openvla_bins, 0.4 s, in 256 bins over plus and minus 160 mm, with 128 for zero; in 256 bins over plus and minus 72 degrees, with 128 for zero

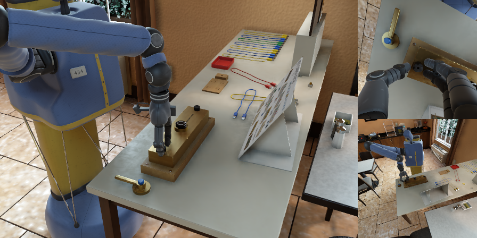R -57 89 1210, 1 85 52, 9 -52 85, 31, tips 0 -28 177, 15 26 178, -15 26 178. Base. Camera 816, -1 -85 -52

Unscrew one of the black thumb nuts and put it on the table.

127 127 129 129 189 166 52 128 128 128 128 128 128 128 128 128 128 128 128
